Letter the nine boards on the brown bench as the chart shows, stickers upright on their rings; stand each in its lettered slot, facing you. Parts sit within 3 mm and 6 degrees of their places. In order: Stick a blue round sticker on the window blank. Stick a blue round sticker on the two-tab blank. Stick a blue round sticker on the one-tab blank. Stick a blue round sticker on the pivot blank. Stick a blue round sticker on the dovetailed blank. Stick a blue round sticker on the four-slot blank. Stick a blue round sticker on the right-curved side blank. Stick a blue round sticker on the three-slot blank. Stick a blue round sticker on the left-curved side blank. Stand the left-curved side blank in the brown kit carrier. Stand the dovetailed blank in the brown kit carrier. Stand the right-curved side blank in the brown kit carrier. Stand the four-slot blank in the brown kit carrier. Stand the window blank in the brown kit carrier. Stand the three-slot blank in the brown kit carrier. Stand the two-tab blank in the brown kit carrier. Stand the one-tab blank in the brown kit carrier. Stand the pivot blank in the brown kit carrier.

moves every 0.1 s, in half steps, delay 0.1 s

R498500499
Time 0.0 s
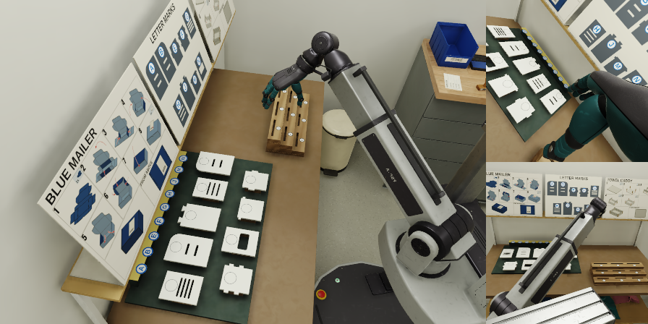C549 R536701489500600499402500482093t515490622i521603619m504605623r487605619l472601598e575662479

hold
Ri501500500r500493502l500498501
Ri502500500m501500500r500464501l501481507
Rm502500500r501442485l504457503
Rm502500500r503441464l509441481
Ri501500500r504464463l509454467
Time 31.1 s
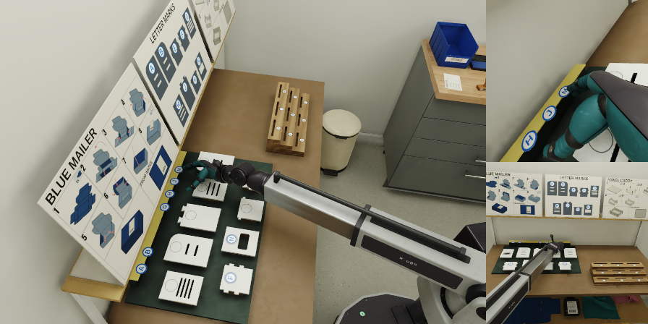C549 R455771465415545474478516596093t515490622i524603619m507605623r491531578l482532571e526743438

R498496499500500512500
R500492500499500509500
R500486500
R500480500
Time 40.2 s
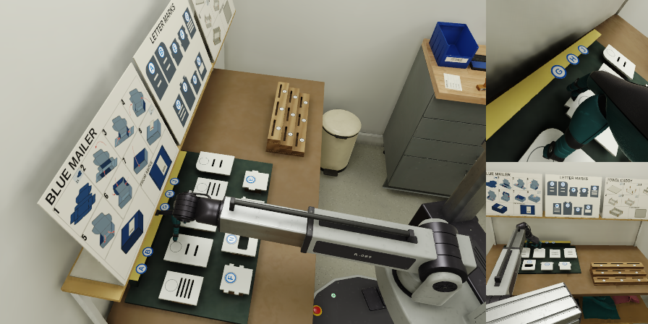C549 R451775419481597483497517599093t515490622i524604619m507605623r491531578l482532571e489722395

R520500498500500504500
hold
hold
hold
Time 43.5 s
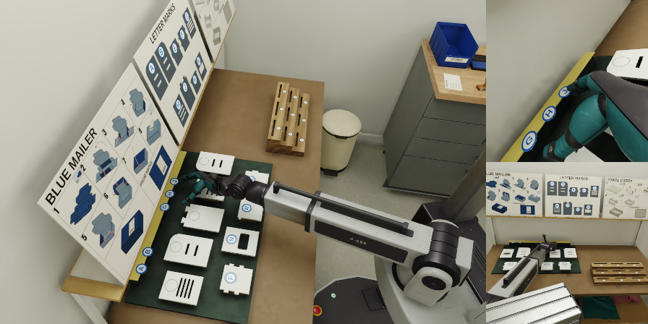C549 R453771451415546473478516596093t515490622i524604619m507605623r491531578l482532571e524742426

R495502497500500512500
R499498497500500512500
R500492500
R500488500
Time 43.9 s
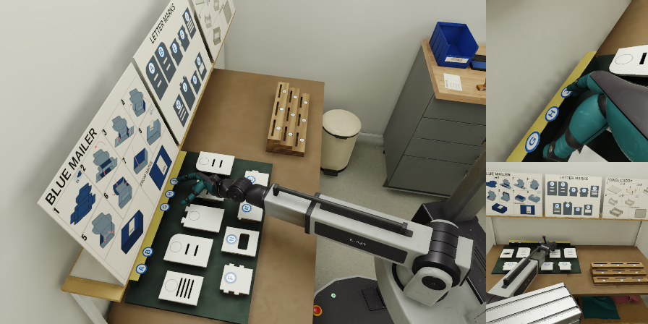C549 R452770450412539473477514596093t515490622i524604619m507605623r491531578l482532571e525745426

R500482500499500502500
R500476496500500500500
R511476478500500496500
R521482454501500491500
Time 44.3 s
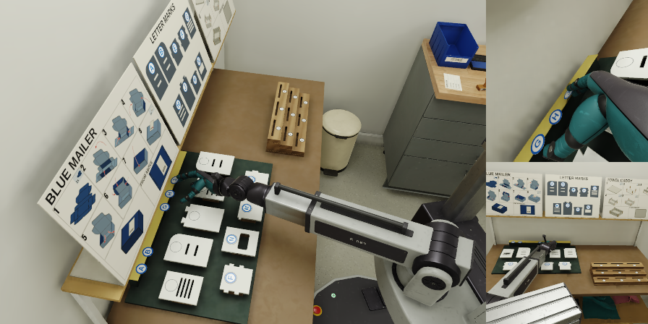C549 R452766450412539473477515596093t515490622i524604619m507605623r491531578l482532571e526741424

R532490428502502485500
R537498412504502479500
R533504410503502476500
R526508418502502473500
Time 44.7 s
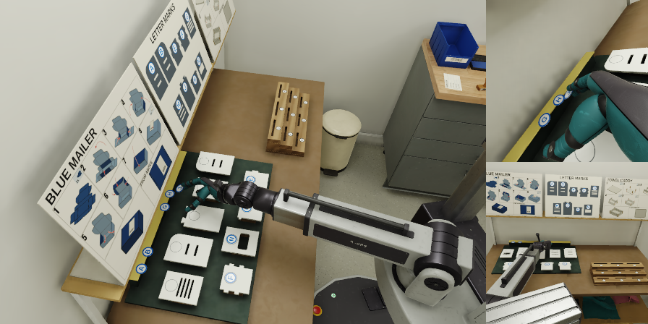C549 R460765434417550475480515597093t515490622i524604619m507605623r491531578l482532571e532735408

R520506432501502475500
R515506444502502478500
R512508453501500482500
R507510465500500484500
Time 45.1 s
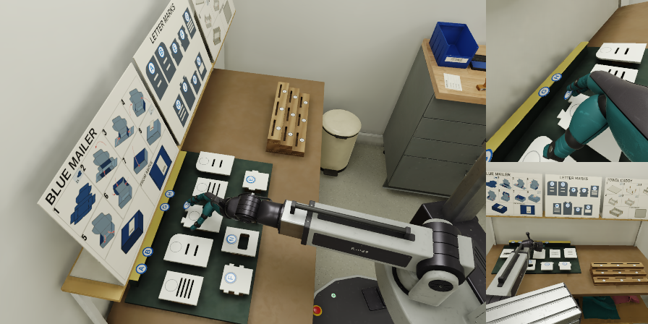C549 R465766421426564478485517598093t515490622i524604619m507605623r491531578l482532571e532730397

R500512481502500478500
R492512493505502468500
R494512499506502455500
R496510500506502443500
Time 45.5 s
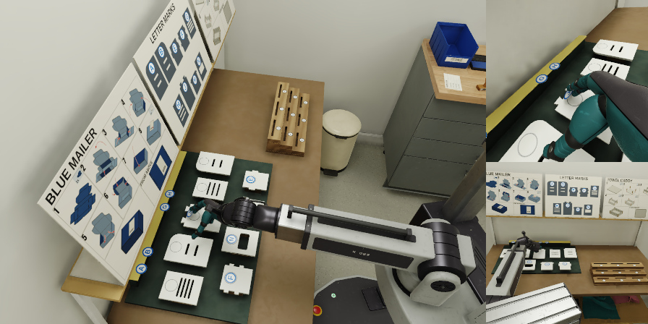C549 R465769417437575480489517598093t515490622i524604619m507605623r491531578l482532571e527728394

R497510498507502439500
R496510500506502443500
R497508498503500464500
R497502498501500487500
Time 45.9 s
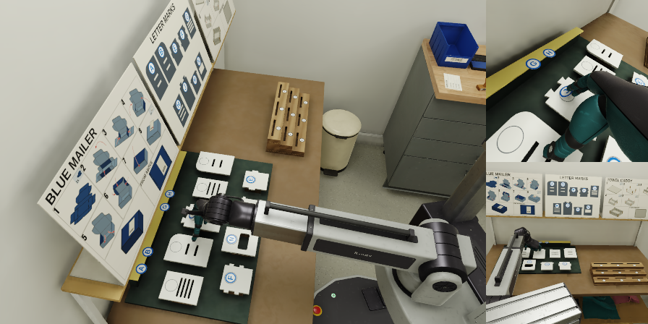C549 R466772417475596485498515599093t515490622i524604619m507605623r491531578l482532571e507721392

R500500500
hold
hold
hold
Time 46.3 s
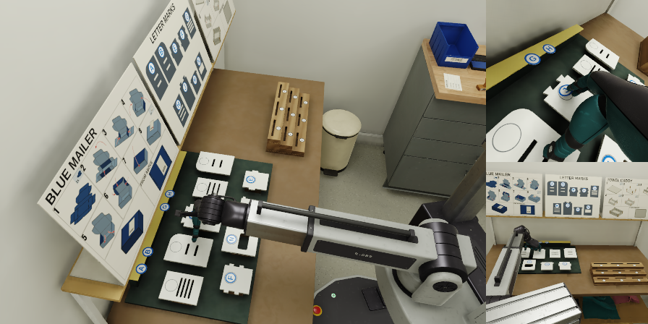C549 R467772417477596486498514599093t515490622i524604619m507605623r491531578l482532571e506721392

hold
hold
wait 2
R497510501503496476500
R497518501505494454500
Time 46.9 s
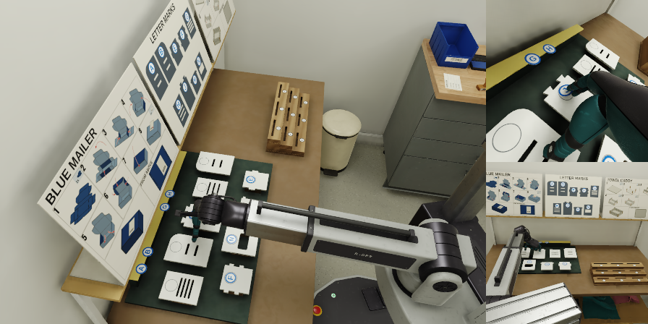C549 R467773417484598486498514599093t515490622i524604619m507605623r491531578l482532571e504721392

R493520500505496449500
R491516499505498454500
R490516497506498455500
R490520497505498456500m499501499
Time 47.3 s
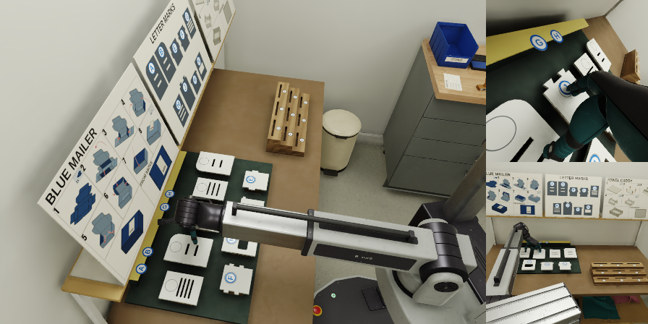C549 R467775417514598490499510599093t515490622i524604619m507605623r491531578l482532571e490722391

R494518499500500472500i499499500
R497514501497502489500m499500500
hold
R504508500493500503500m500499501
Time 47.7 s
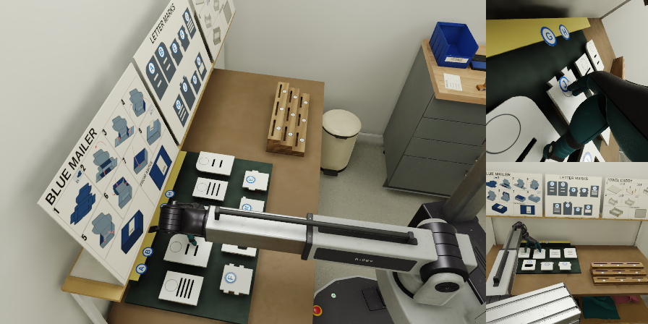C549 R466776417530595494501506600093t515490622i523604619m506606622r491531578l482532571e479725390

R509500501492500525500
R515492502489500549500i501498501
R519490504486500557500
R519490504487500556500i501500500
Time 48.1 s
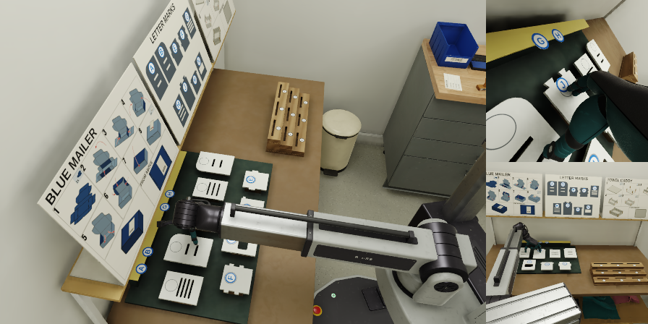C549 R468775417503599488497512599093t515490622i524603619m506605623r491531578l482532571e495722392

R515486502491500553500i500501500
R513482501493500550500
R510478499495502544500
R507480500495502535500
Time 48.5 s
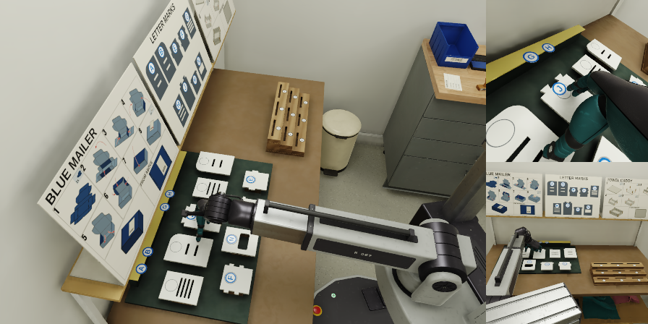C549 R469772418472595484493515599093t515490622i524604619m506605623r491531578l482532571e511721393

R502488501498500520500
hold
R498500499
R500500500
hold
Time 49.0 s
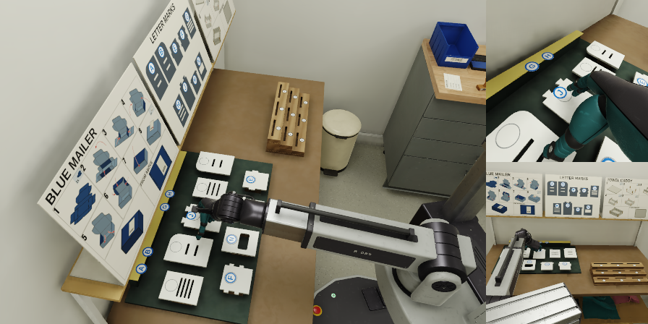C549 R469769417460590482491515598093t515490622i524604619m506605623r491531578l482532571e519722394

hold
hold
R499502502
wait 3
R494498499497502517500
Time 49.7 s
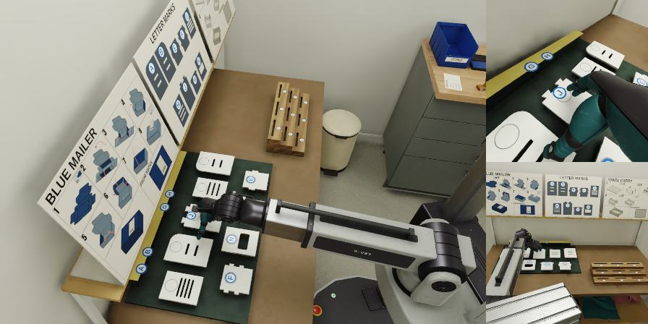C549 R469769418460590482491515598093t515490622i524604619m506605623r491531578l482532571e519722394

R487498499494502534500
R487498499494502541500
R487500499494502536500
R491502499
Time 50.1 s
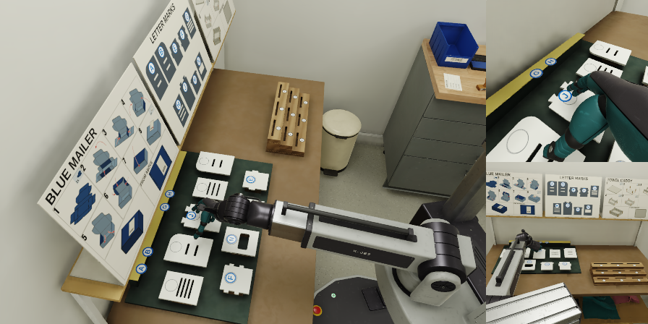C549 R467769418444580480489517598093t515490622i524604619m506605623r491531578l482532571e525725395

R496506500501500498500
R497508501504502470500
R497508498506504448500
R495510497508502440500
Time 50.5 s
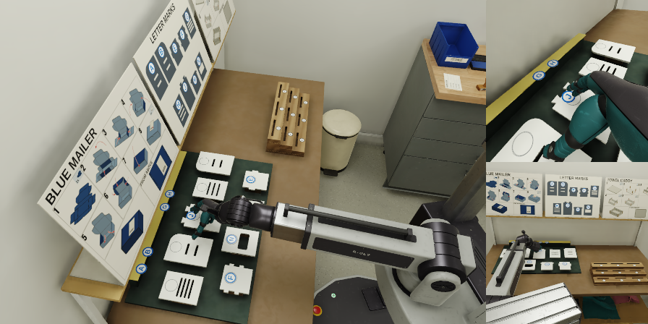C549 R466770418448584481492517598093t515490622i524604619m506605623r491531578l482532571e519724394

R497510498507500446500
R498508499503500464500
R498502499
hold
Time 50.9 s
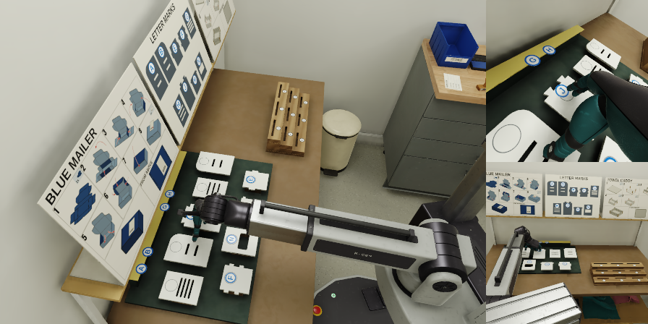C549 R467772417476596485497515599093t515490622i524604619m506605623r491531578l482532571e508721393

hold
R467498501498498499500
R436496501498496496500
R431500503497498493500
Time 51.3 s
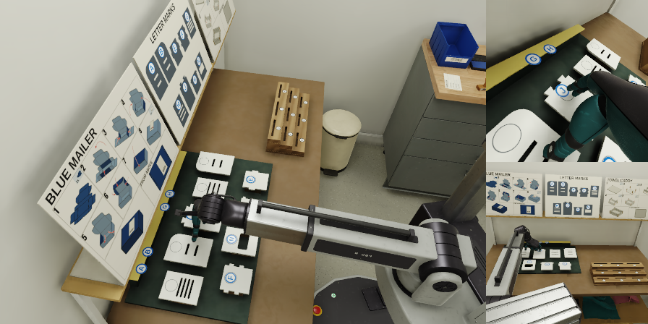C549 R465772417477596484497515599093t515490622i524604619m506605623r491531578l482532571e505720393

R444506504499500495500
R467514504500500496500
R487520502
R500516500
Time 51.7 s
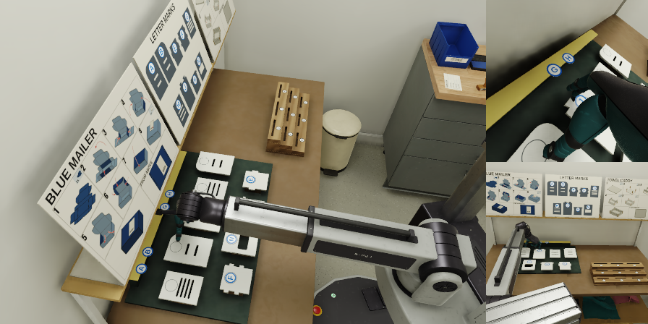C549 R453773418482597483497517599093t515490622i524604619m506605623r491531578l482532571e491721395

R503508499
R504504500
R504502500
R505500499
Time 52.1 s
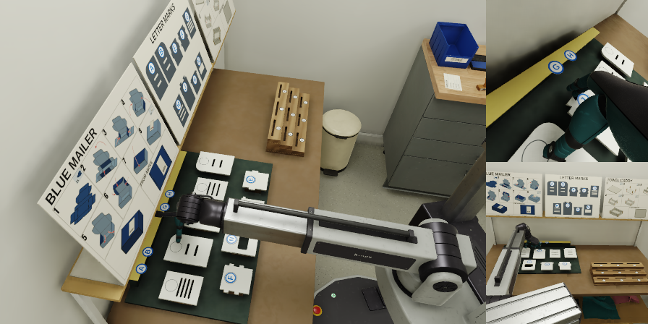C549 R453776418482597483497516599093t515490622i524604619m506605623r491531578l482532571e492723395

hold
R501500498
hold
hold
R497496501
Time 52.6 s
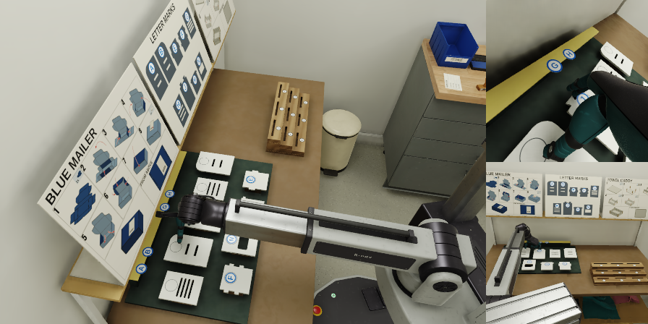C549 R454776418482597483497516599093t515490622i524604619m506605623r491531578l482532571e492723394

R496490500499500502500
R496482500
R499480502500496500500
R501486503503482499500
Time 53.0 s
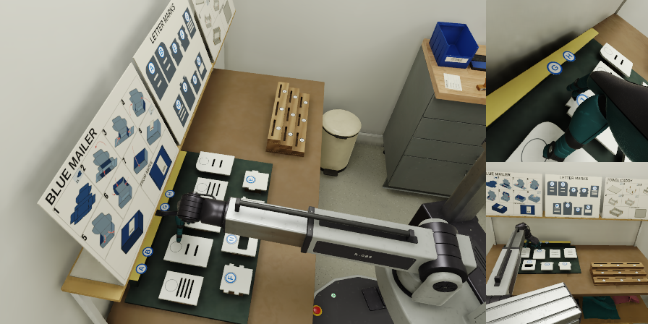C549 R454773418481597483497517599093t515490622i524604619m506605623r491531578l482532571e492721394

R501494505507466500500
R503496511510456499500
R505498515510454499500
R509500517510452499500
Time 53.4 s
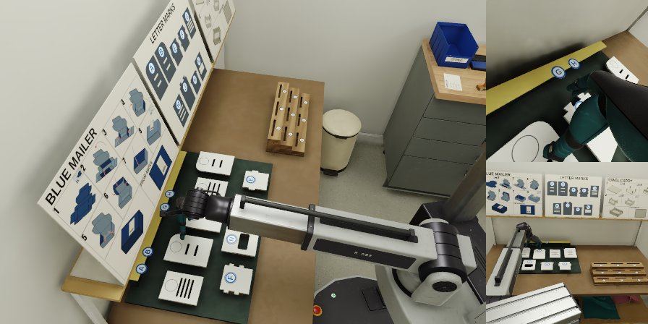C549 R454771419486598483475513596093t515490622i524604619m506605623r491531578l482532571e496720397

R510500518510452499500
R511500521510452499500
R511500521510454499500
R511498521510454499500
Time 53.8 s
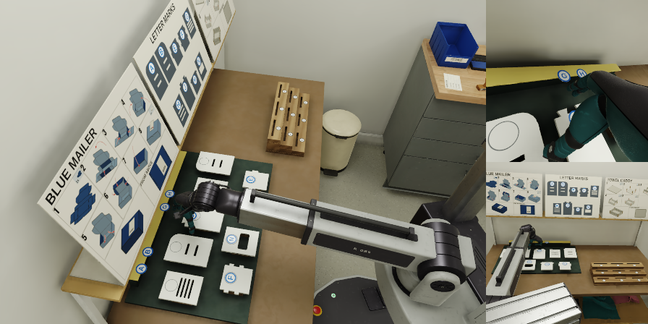C549 R457771423493599487443507582093t515490622i524604619m506605623r491531578l482532571e503721403

R511498521510452499500
R511498521510452499500
R510500518510454499500
R510500515508454498500
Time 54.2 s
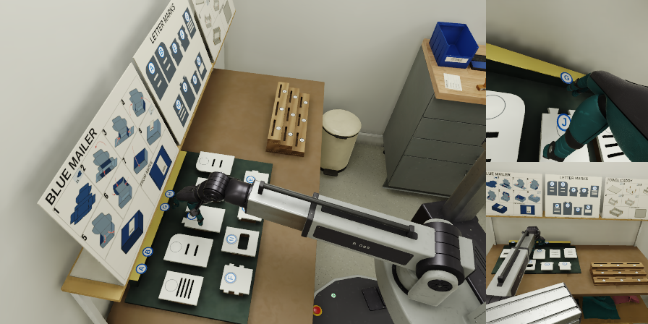C549 R460771428498600493415502553093t515490622i524604619m506605623r491531578l482532571e510721413

R510500515508454498500
R505500510508456498500
R503500507508464498500
R501500503504480500500
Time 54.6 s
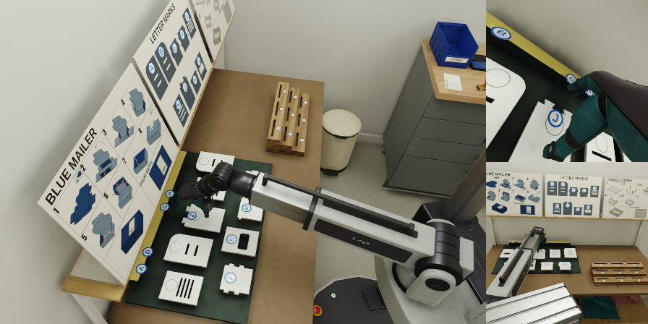C549 R461771431500600498404501526093t515490622i524604619m506605623r491531578l482532571e512721419

hold
hold
hold
Ri499500500
Ri497500500m499488501
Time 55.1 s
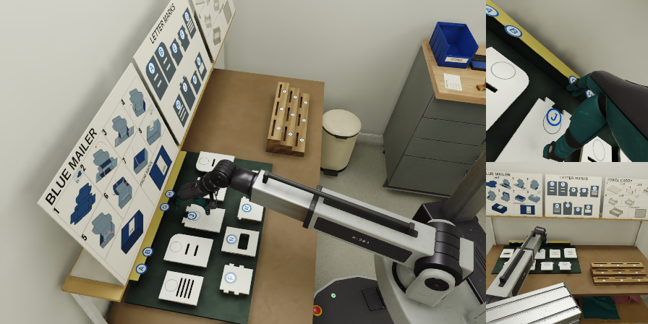C549 R462771431500600500402500518093t515490622i524604619m506605623r491531578l482532571e512721420

Ri495500500m499458493
Ri493500500m499445481
Rm501451469
Rm503474475
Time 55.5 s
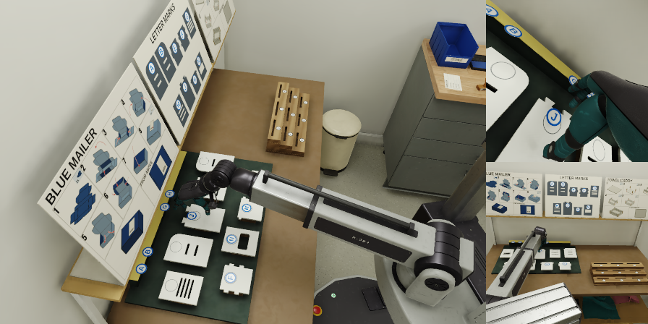C549 R462771431500600500402500518079t515490622i519604619m503564617r491531578l482532571e512721420

hold
Rm500496493
Rm500498494
R500502500t500504500i500497501
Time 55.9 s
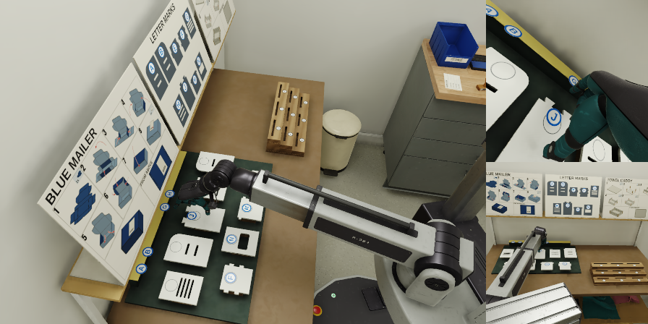C549 R462771431500600500402500518066t515490622i516604618m506537590r491531578l482532571e512721420

R500506500501498498500t500507500i499494502
R498508499t500510500i499491503
R498508499t500510500i499490503
R498508499t500509496i500490498
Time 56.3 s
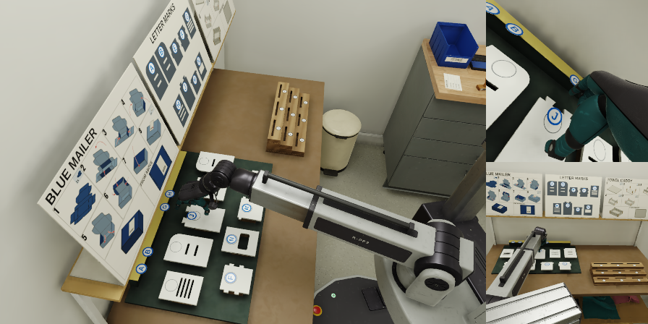C549 R462772431501600500401501517055t515497622i515598620m506537587r491531578l482532571e512721420

R500510500t500511489i500490491
R500510500t500510488i501490486
R498510499t501509489i502490486
R498508499t501508493i501490492
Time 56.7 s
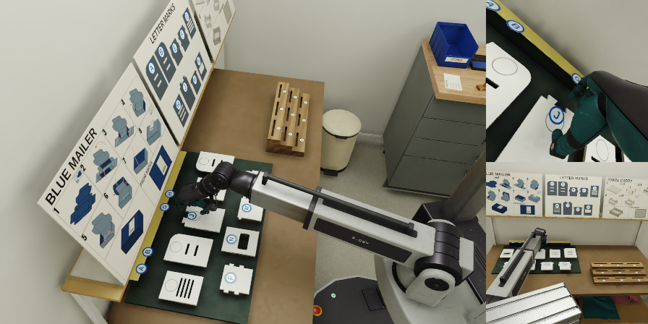C549 R462774431501600500401501517034t515511613i515583613m506537587r491531578l482532571e512723420

R498508499i501496497
R500508500t500505497i500497499
R500508500t500501500
R499508502t500505499i501493498m500499498r500500498l501500499
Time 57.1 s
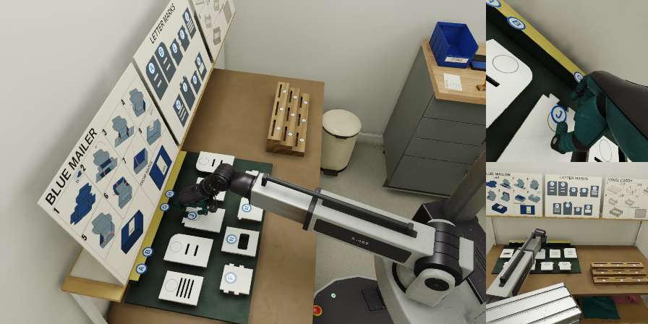C549 R462776431501600500401501517021t516520605i517575605m506537587r491531578l482532571e512725420

R497508501t500501499i500499500m500499500r500500499l501500500
R498508499t500504499i500497499m500499500
Rt501500500i500501501m500501501
hold
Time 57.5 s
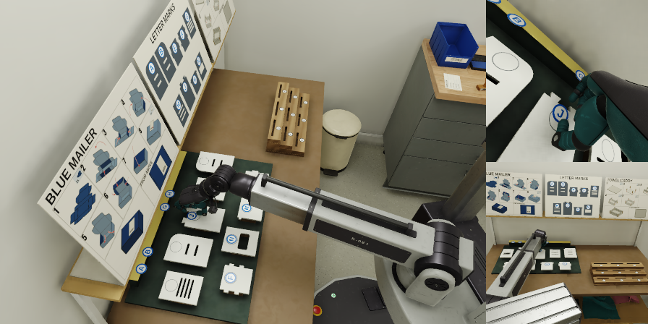C549 R462778431501600500401501517015t516524604i517572604m506535586r491531578l482532570e512726420

Rt500499500
hold
R498500499499502495500t499497501i499503500
R498502499497502486500i499504500
R496502500496500479500
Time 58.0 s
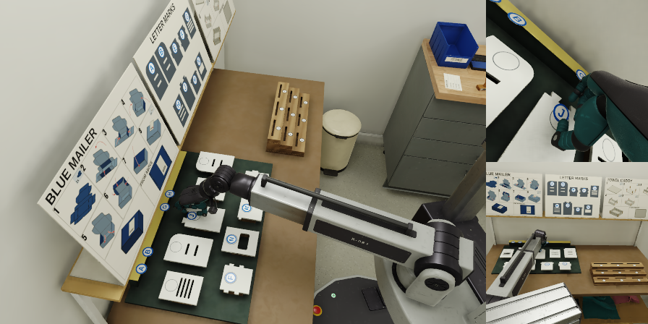C549 R462778431502600500402502518018t517522605i517573605m506537587r491531578l482532570e511726420

R496502500496500476500
R497504498496500476500
R498506499496500479500
R497508501496500484500
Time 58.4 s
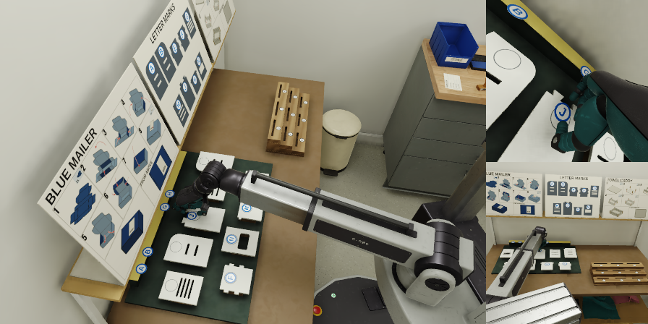C549 R462778431518598497403518518021t516520606i516576605m506537587r491531578l482532570e503723422

R497510501498500485500
R497512501498500487500
R498510499
R501510498
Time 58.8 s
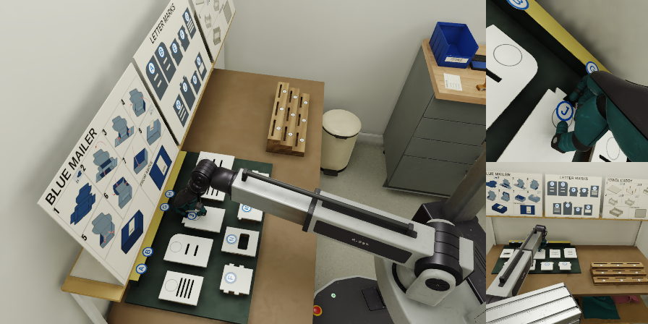C549 R462780431529596495406530517021t516520606i516576605m506537587r491531578l482532570e497723423

R501510498
hold
R500502500
hold
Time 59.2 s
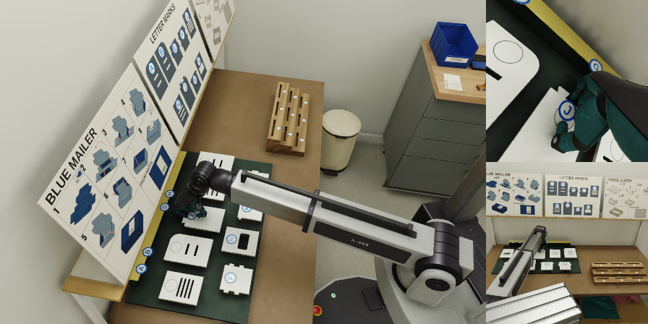C549 R462782431530595495406530517021t516520606i516576605m506537587r491531578l482532570e497725423

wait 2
R499502497
R503504495502498501500
R505504496501498503500
R507504497500500504500
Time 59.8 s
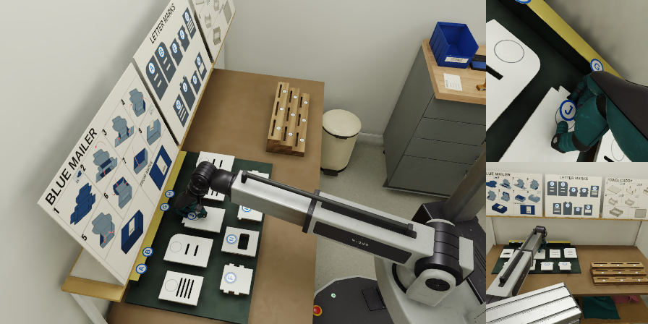C549 R463782431529596495406530517021t516520605i516576605m506537587r491531578l482532570e498725423

R503504499501500505500t501499500
R503506499501500505500
R500508500501500505500
R500510500501500505500t501498501
